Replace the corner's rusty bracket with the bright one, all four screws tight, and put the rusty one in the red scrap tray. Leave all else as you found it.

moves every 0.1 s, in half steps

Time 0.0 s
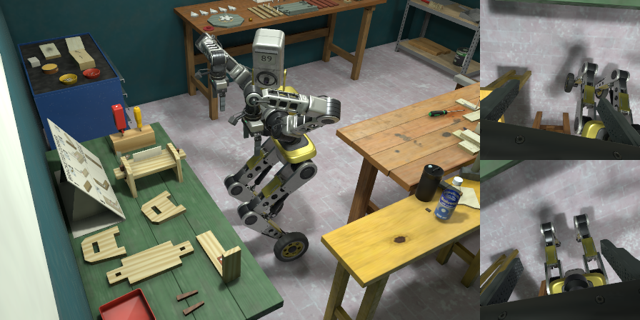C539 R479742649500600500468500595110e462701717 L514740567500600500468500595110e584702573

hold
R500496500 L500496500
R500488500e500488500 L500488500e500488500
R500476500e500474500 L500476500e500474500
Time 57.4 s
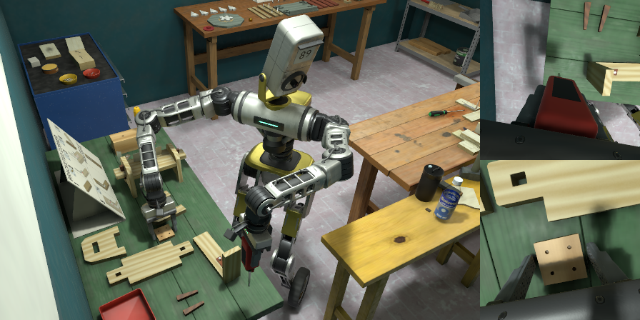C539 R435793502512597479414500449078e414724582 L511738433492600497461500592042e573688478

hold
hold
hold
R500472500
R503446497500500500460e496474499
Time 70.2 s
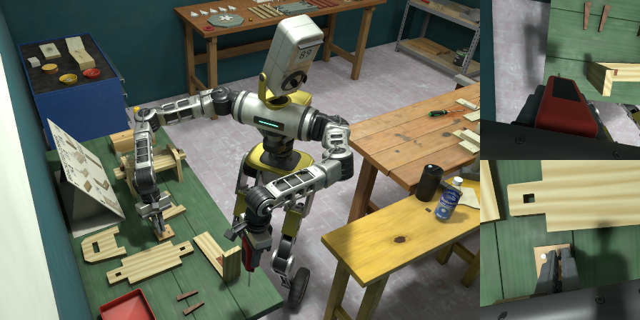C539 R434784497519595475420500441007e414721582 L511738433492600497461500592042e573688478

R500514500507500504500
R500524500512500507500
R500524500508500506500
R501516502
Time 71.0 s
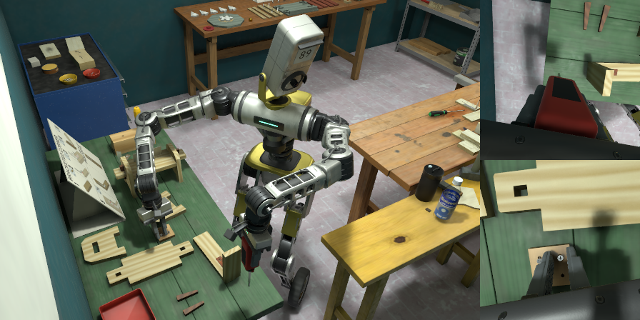C539 R433790497515597480419501441020e415723578 L511738433492600497461500592042e573688478

hold
hold
hold
R520466490503528487540
R542436479505558474540
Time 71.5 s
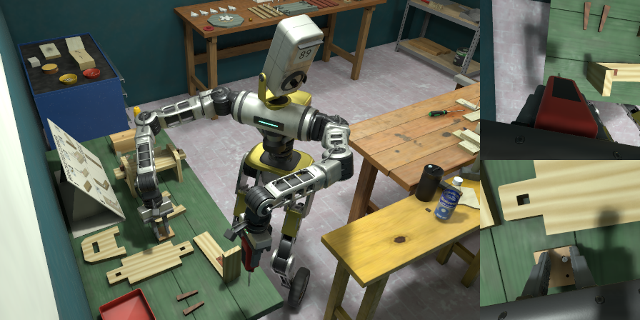C539 R436785496519596479412506452043e415723578 L510738433492600497461500592042e573688478

R556432471510576466540e501482487
R562452469511586462526e504490482
R564464467510590460500e503498489
R563468465510592460500e505502486
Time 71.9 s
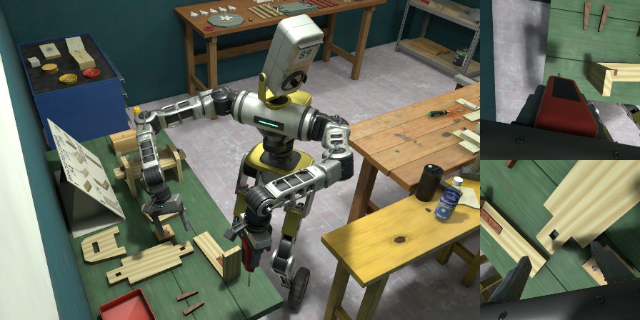C539 R449775489529591471407533513084e415720575 L511738433492600497461500592042e573688478

R563468465510592458500e505502486
R561468465511590458500
R559470466513588457500
R561470465516586452500
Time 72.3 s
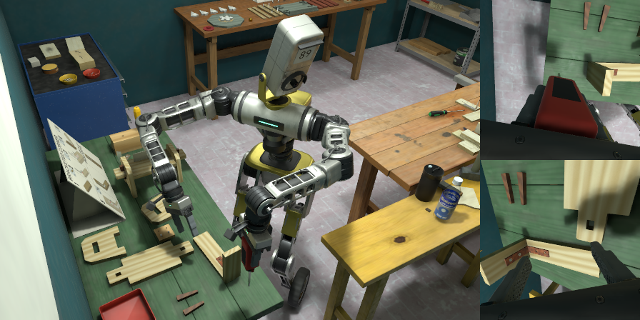C539 R462768481533585459448553567084e417721572 L511738433492600497461500592042e573688478

R562470467521582447500
R564468467524578442500
R564468467523576438500e514506474
R561468465523576438500e513508478
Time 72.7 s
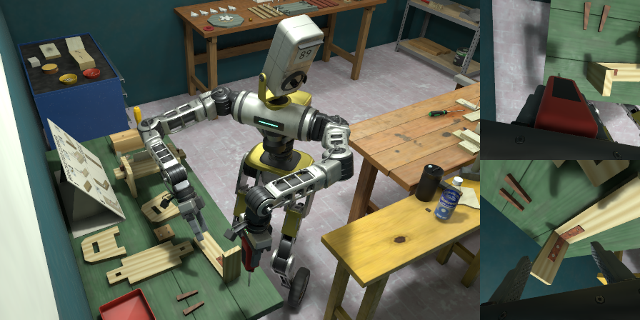C539 R475762474542577451516547587084e420723566 L511738433492600497461500592042e573688478

R561468465525576438500e514508476
R558470468523570440500
R540480479516550459500
R520488490508528477500
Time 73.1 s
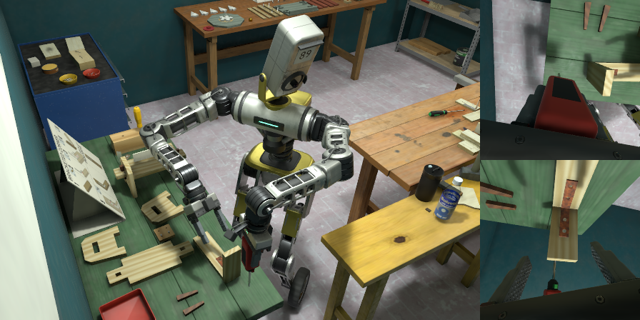C539 R485757468545569443564521574084e423725561 L511738433492600497461500592042e573688478

R511494493505516486500
R511494493503512489500
R511494493504512491500
R515492496504510491500e513524493
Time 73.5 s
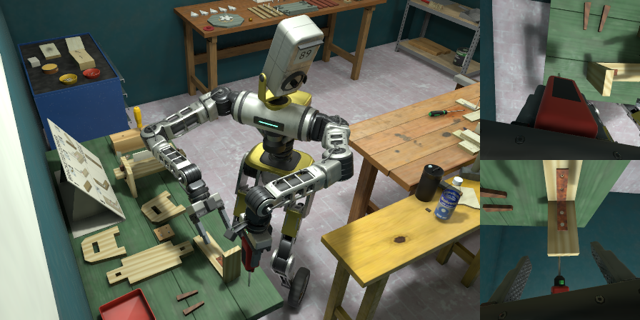C539 R487755467545567440571514569084e424726560 L511738433492600497461500592042e573688478

R519492495504510491500e535580493
R513496494504514491500e559618495
R505498495505516488500e565610497
R505496495503514489500e564584493
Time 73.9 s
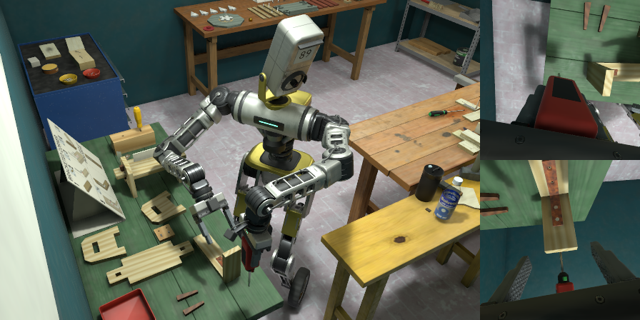C539 R490754466544565438579504561084e434745559 L511738433492600497461500592042e573688478

R509494494504514491500e568568490
R507496494504510493500e556548491
R501498498501506496500e528522497
hold
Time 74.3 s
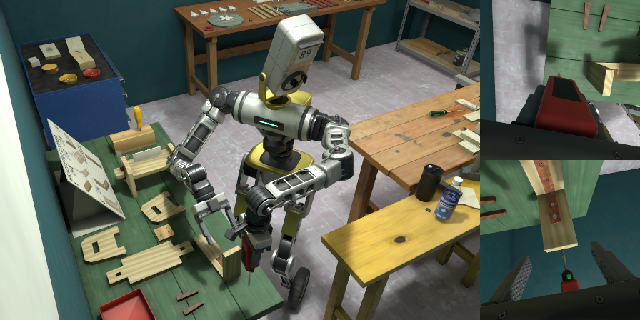C539 R491754465543564437583500556084e444755557 L511738433492600497461500592042e573688478

hold
hold
R510512489500500500494e520510490
R517522477e540520485
